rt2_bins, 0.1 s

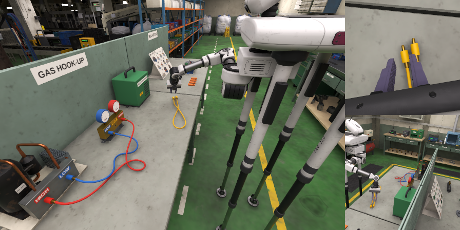R 646 -383 81, 17 -46 -87, -94 -34 0, 26. Base. Camera 349 778 637, 21 -81 -55, -97 -25 -2

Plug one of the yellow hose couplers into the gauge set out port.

0 129 126 117 128 128 128 196 128 128 128
